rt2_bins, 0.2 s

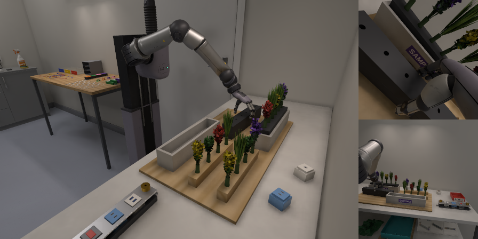R 588 42 77, 0 0 -100, 100 -7 0, 72, tips 13 -3 105, 17 79 107, 3 82 106, -10 84 102. Base. Camera 900 -848 453, -57 71 -41, 79 61 -3

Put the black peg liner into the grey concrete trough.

0 128 128 128 128 128 128 26 128 128 128 128 128 128 128 128 128 128 128 128 128 128 128
